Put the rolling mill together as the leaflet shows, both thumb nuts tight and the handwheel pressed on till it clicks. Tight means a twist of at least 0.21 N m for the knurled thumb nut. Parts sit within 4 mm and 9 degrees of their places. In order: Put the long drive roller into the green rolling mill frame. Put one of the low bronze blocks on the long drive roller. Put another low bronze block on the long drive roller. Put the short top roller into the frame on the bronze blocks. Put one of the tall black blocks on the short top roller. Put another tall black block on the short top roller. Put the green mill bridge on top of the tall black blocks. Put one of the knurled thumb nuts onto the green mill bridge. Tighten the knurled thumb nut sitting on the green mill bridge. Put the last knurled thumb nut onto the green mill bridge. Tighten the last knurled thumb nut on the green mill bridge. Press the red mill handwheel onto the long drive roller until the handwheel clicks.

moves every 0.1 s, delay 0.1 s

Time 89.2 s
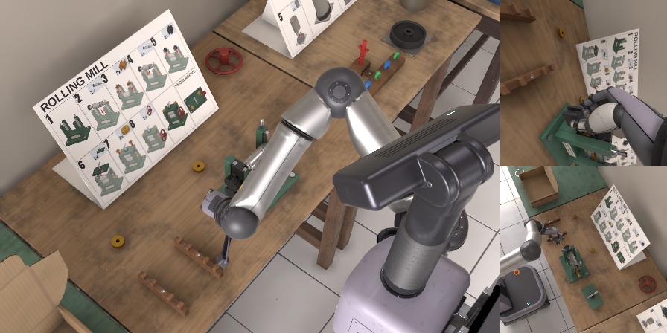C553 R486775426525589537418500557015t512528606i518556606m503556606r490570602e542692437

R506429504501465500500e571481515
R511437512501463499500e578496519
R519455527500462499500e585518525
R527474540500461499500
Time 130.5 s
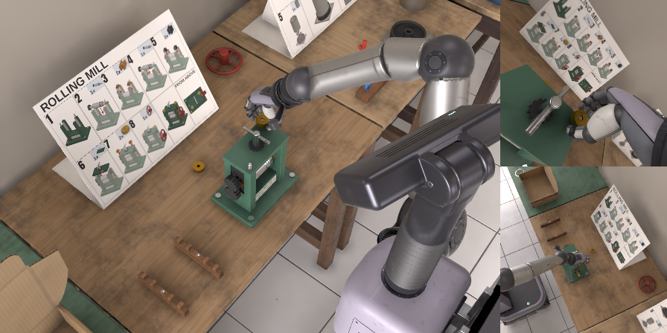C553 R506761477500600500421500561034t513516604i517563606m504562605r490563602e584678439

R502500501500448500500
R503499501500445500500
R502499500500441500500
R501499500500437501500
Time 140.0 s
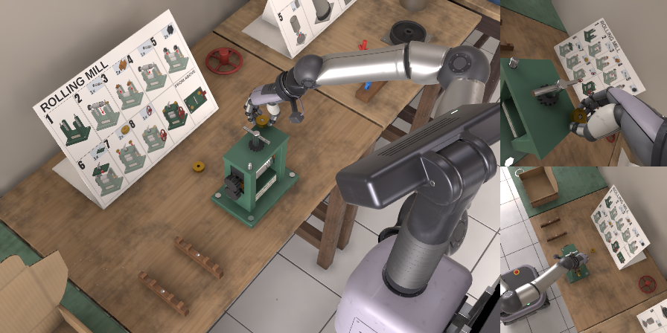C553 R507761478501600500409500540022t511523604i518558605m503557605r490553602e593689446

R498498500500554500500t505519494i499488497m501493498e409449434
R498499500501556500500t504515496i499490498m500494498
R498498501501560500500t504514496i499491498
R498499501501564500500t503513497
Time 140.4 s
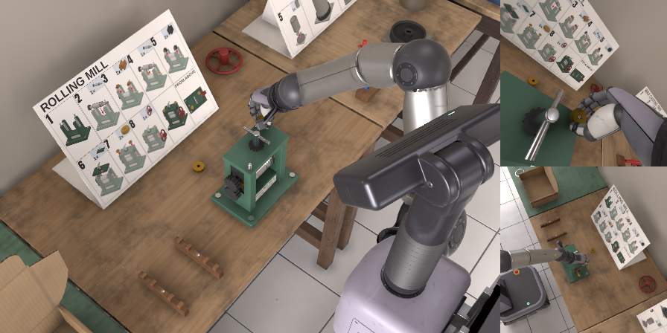C553 R507761478500600499452501588023t512523604i518558606m503558605r490552602e564668424

R498499501501566500500t502512497i499492498m500496499
R498499501501566500500t502512497i499494498e456521495
R498499500500566499500t502512497i499496499m501499500
R499500500500567500500t502511497
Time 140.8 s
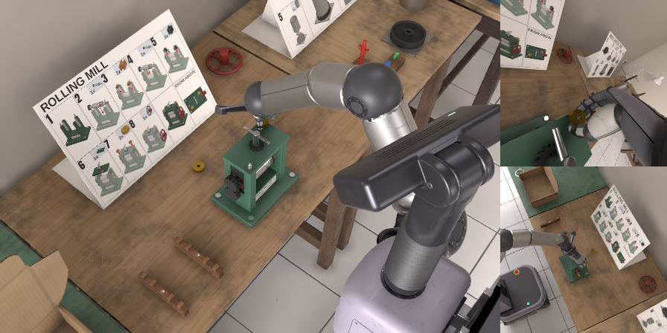C553 R506761479499600500529500596024t512520605i518557605m503556605r490552602e546672415

R499500500500567500500i500497499e469536519
R500500500499566500500t503513497m500498499
R500500499499566500500t504515497i500495499m500496499
R501500499499564500500t504519495i500492498m500494498
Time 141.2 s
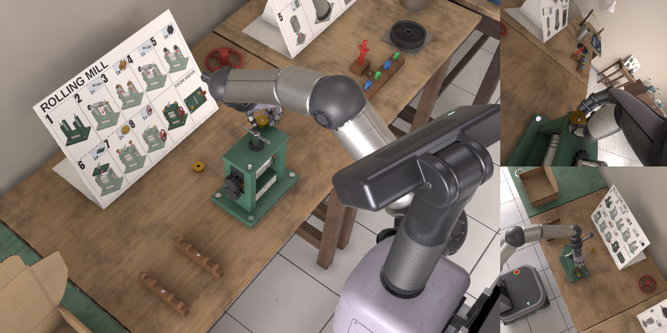C553 R506761479499600501590500544024t511521604i518557605m504558606r490552602e534683421

R500500499499558500500t504520494i499491498m500493498
R501500499499547500500t504517495i499492498
R500500498499529500500t504514496i499493498m500493498
R500500498t504512497m501494498
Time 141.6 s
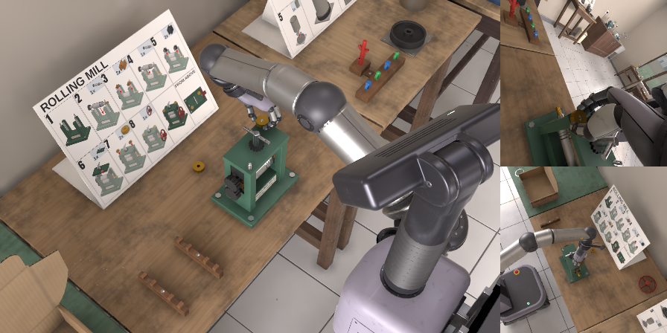C553 R507761479500600501597500474022t512523604i517557605m503558606r490552602e531697430

Rt503511497i500494499
hold
hold
R500500499499498501500t502507498i500496499m500496499
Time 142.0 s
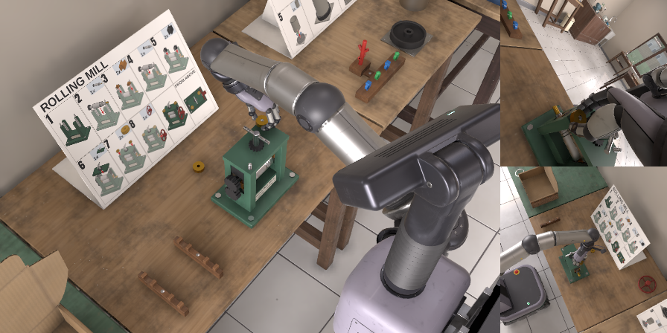C553 R507761479501600501593500463023t512522604i517557606m504558606r490552602e531699432

R500500499499496501500t500502500i500499500m500499500
R499500498499488500500t500499500i500501500m500501500r500501500
R499500498499478500500t500498500i500503500m500503500r500503500e500488491
R498500498499462500500t500497500i500504500m500504500r500504500
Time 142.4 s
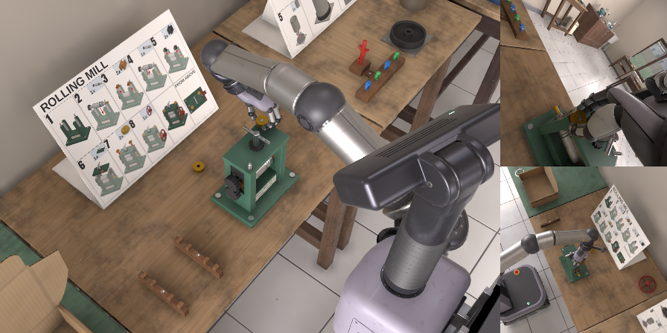C553 R507761479500600501597500475027t512520605i517559606m503560606r490553602e531697430

R498500497499447500500t500495500i500505500m500504500r500507500
R499499497500438500500i500503500r500509500e509459470
R499498496500435500500t500498500m500500499
R500498497500434500500
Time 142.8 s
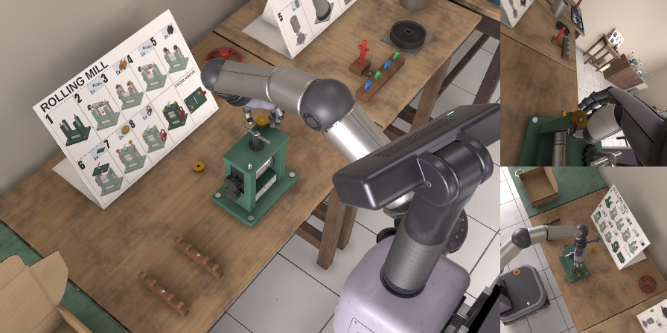C553 R506761479500600500594500534035t512516605i518563606m503564606r490561602e532688423

R500499497500434500500e528464479
R500499497500434500500
R500499497500435500500e537473494
R500499497500434500500
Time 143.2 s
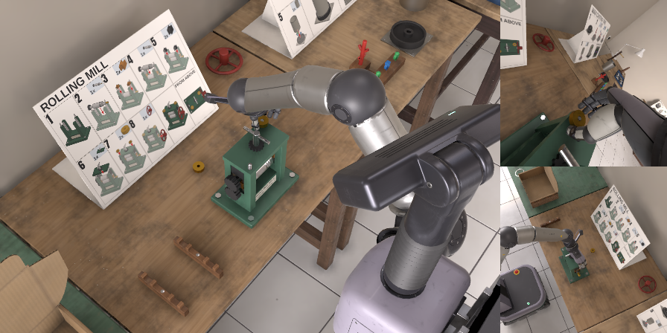C553 R506761479500600500530500595034t512516605i518563606m503562605r490563602e545672415

R500500497500435500500e544483511
R500500497500436500500
R500500497500439500500
R500499498500443501500
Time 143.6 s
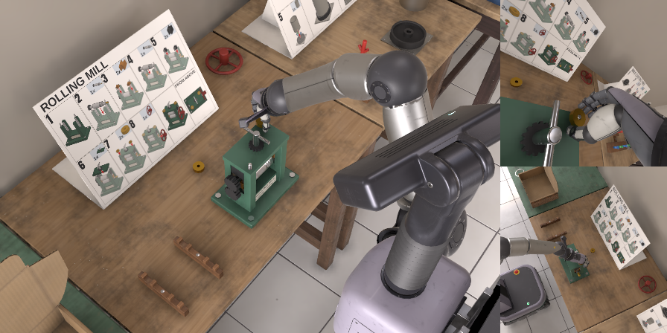C553 R506761478501600500461500592034t512516605i518563606m503562605r490563602e557668419

R501499499500447501500
R501500500500450500500
R501500500500450500500e573581557
R501500500500450500500
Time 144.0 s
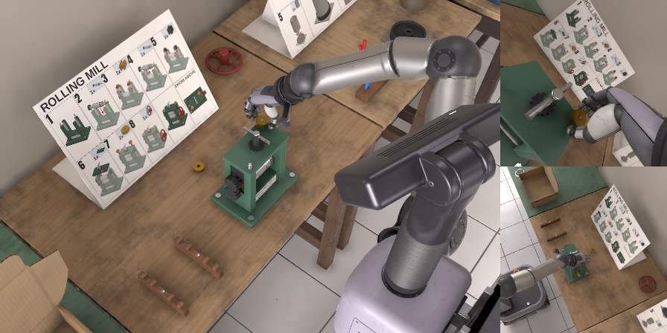C553 R507761478501600500413500549034t512516605i518563606m503562605r490563602e585679440

R502499501500447500500
R502499501500444500500
R502499500500440500500
R500499500500437501500
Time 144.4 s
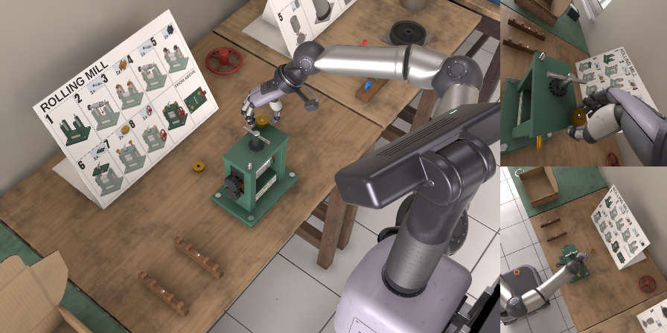C553 R507761478501600500401501486034t512516605i518563606m503562605r490563602e596703453

R499499499500437501500
R499499499500443501500i500499500
R499499499500454501500
R500499499500473500500
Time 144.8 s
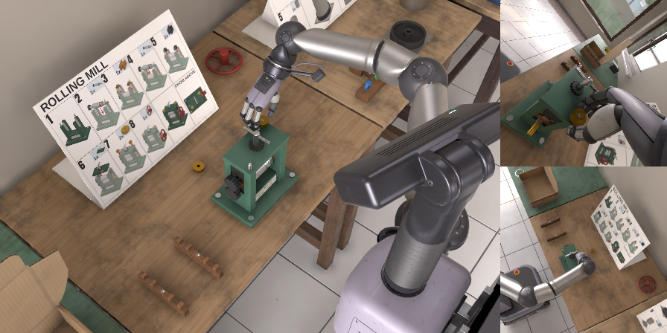C553 R507761479500600501436500423034t512516605i518563606m503563605r490563602e582708457

R500499498500488500500
hold
hold
hold
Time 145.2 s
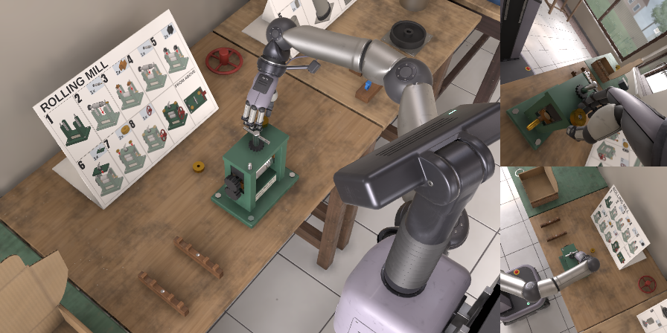C553 R507761478500600500450500413034t512516605i517562606m503563605r490563602e575708457

hold
hold
R501499500
R501499501
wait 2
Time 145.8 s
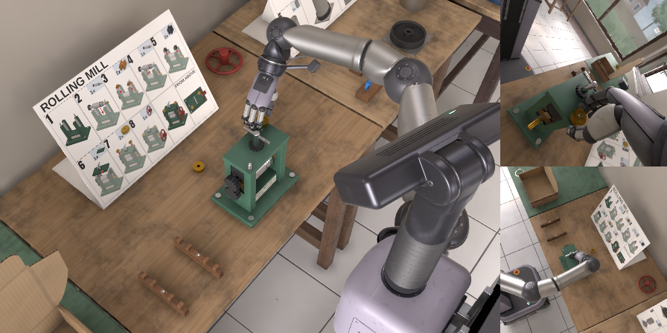C553 R507761479500600500450500414034t512516605i517562606m503563605r490563602e575708457

hold
R499499497500501499500t501505500i500494500m500495500r500495500
R499499496500504499500
R499498497500511500500t500505500i500499500m500495500r500495500
R500499498500521500500t500503499i500496499m500499499r500494500e522501500
R501499499500538500500t501514496i500490497m500497498
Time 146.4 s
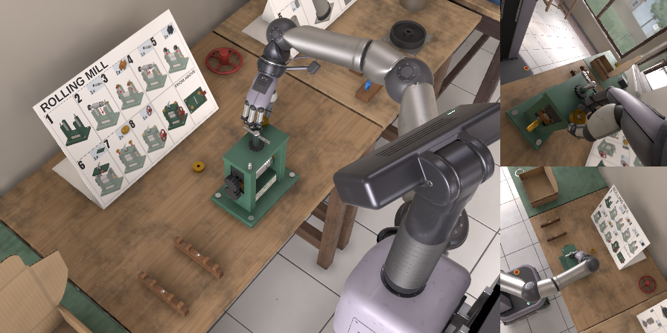C553 R507761478501600500445501416026t513520605i518559606m503559605r490558602e576708457

R500499498500553500500t503524492i499483495m500494498
R500499498501562500500t505532486i499478492m500490497
R499498498501563501500t505534483i499476490m501489496
R498498498500560501500t505532485i499477491m501489496
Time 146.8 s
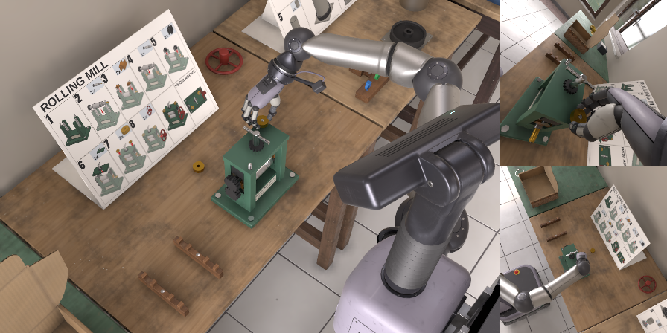C553 R507761478502600500405502468021t512524604i519558605m503558605r490554602e594705454

R497499497500557501500t504528487i497479492m501490496
R497499497500554501500t505524490i495483494m500491497
R497499498500553501500t505520492i496486495m500494498
R498498500500552501500t505516495i498489497e435425448
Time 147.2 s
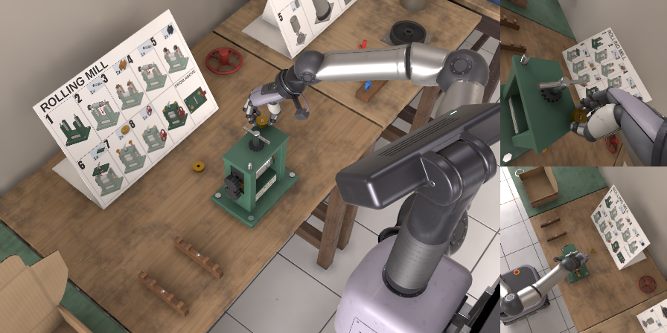C553 R507761477501600500407501536021t511523604i519557605m503558605r490554602e591686445

R499498500500553500500t505515496i499490498m501495499
R499498500501554500500e413457437
R499499500501557499500t503515496i499488497e418478443
R498499501501561500500t502514496
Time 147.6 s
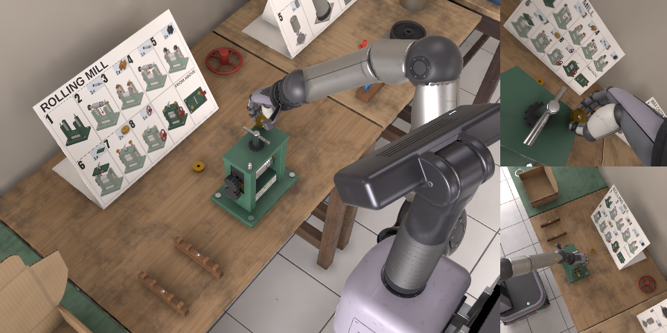C553 R507761478500600499441501581022t514523604i518558606m503558605r490554602e570670428

R498499501501565500500t501513496i498489496m500496498e442507473
R499499500501566500500t501513496i499490497m500497499
R499499500501567499500i499491497m500498499
R500499500500566499500t502518494i499490497m500497499e462528506
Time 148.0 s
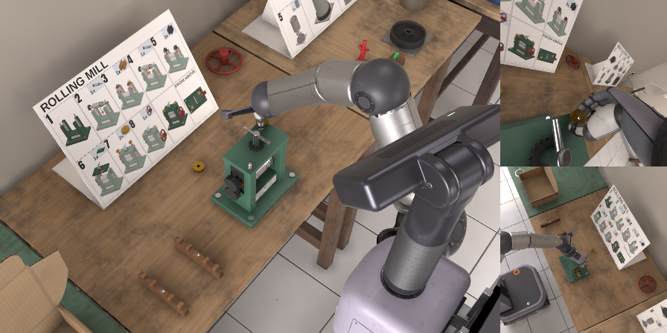C553 R506761478500600500514500599023t514521604i518556605m503557605r490554602e548670416

R500499500500566499500t502522493i499488497m500496499
R500499500500566500500t503523492i499487496m501495498e473537522
R501499500500567500500t503524491
R501499500500567500500t504524492i499484495m501492498r500497500
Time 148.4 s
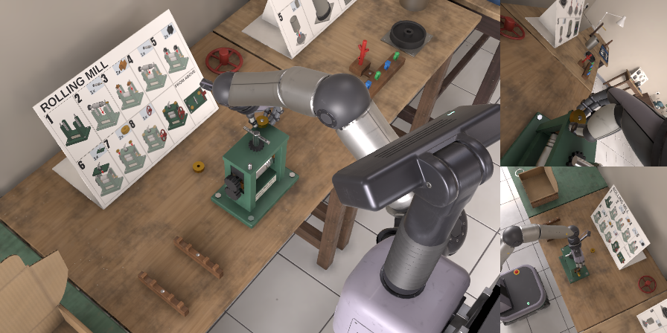C553 R506761479500600500582500557022t513522604i518557605m503558605r490554602e536681419

R501499499500563500500t504522493i499485496
R501499499499556500500t504520494i499486496m500492498
R501499499499543500500t503517495i499487496m500494498
R501499499499525500500t502513496i499489497m501495498
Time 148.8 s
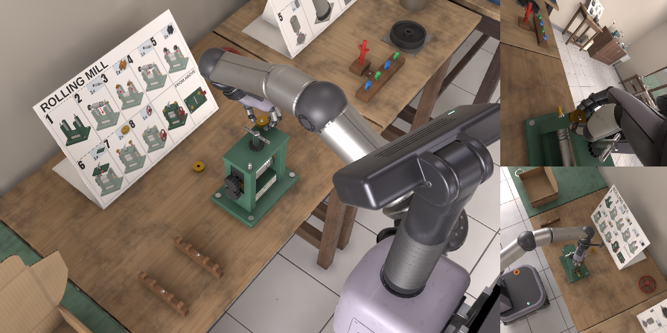C553 R506761479500600500597500476022t513523604i518557606m503558605r490551602e531698431

Rt502510498i499491498m501496499
R501499498500503500500t502509498
Rt502509498i499492498
R500499499t502508498
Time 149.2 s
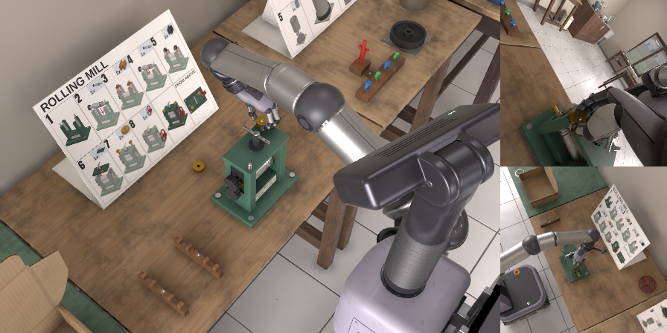C553 R507761479500600500592500461023t513522604i518557606m503558605r490551602e531700432

Ri500493498m500497499
hold
Rt502510498i500492498
R500499499500499500500t501505499i499496499m500498499
R500499499500498500500t500501500i499500500m500499500
R500499499500493500500t500498500i500501500m500501500r500502500
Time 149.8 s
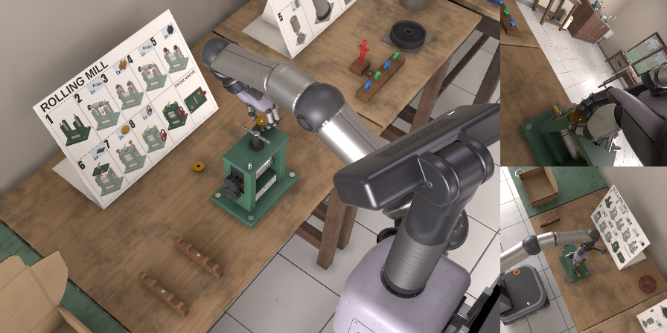C553 R507761479501600500592500461023t513521604i518557606m503558605r490551602e531700432

R500499499500486500500t500497500i500502500m500503500r500503500
R499499498500472500500t500496500i500503500m500504500r500505500e501482488
R499499498500456500500t500496500i500505500m501505500r500508500
R499499497500443500500i500504500m501502500r500510500
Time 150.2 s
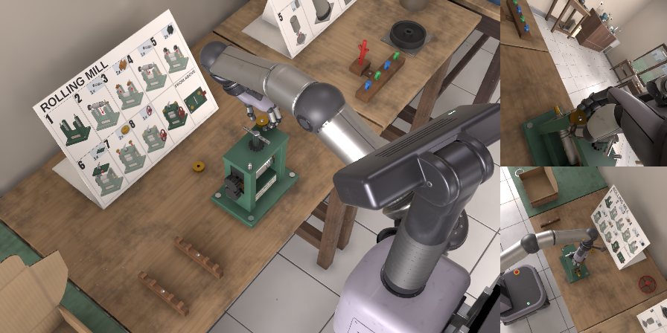C553 R507761479500600500597500477029t513518604i518560606m503561605r490554602e531697430

R499498497500436500500i500502500r500507500
R500498497500434500500e518458471
R500498497500434500500i500499500
R500499497500434500500
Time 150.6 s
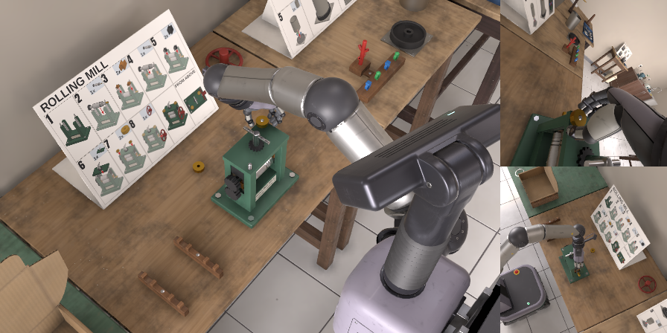C553 R506761479500600500587500549035t513516604i518563606m504563605r490563602e534683420

R500499497500434500500e535469489
R499499497500434500500
R500499497499434501500
R500500497499434501500
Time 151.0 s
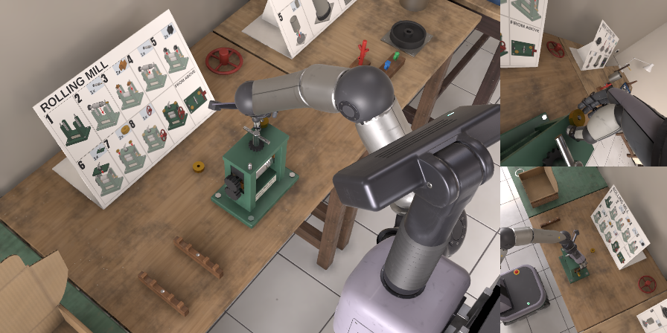C553 R506761478501600500523500597034t513516604i518563606m504563605r490563602e546671415

R501500497499435500500
R501500498500438500500e576510550
R501499499500444501500
R500499500500448501500
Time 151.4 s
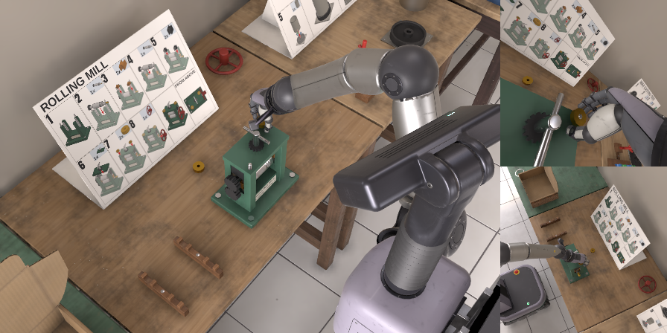C553 R506761477501600500446501584034t513516604i518563606m504563605r490563602e565669425

R500499500500450501500
R500500499500450500500e561581549
R502500500500449500500
R503499501500446500500
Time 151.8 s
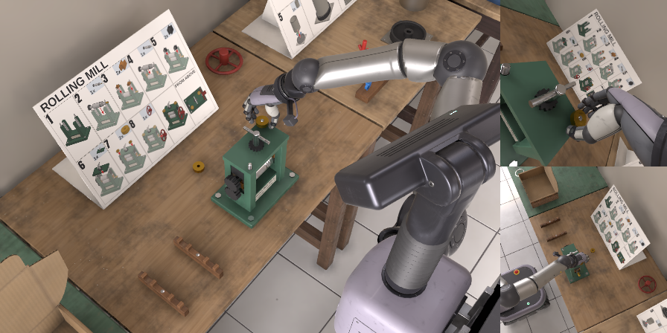C553 R506761477501600500407501536034t513516604i518563606m504563605r490563602e593690447

R503499501500442500500
R501499500499438501500
R499499500499435501500
R499499499499439501500
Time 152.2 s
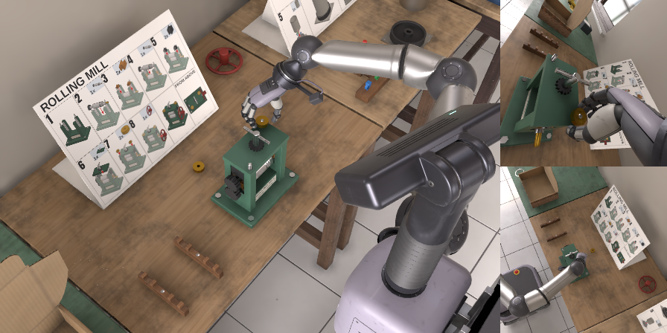C553 R508761478502600500409501459034t513516604i518563606m504563605r490563602e589707456

R498499499500446501500
R499499498500464501500
R500499498500481501500
R501499499500494500500
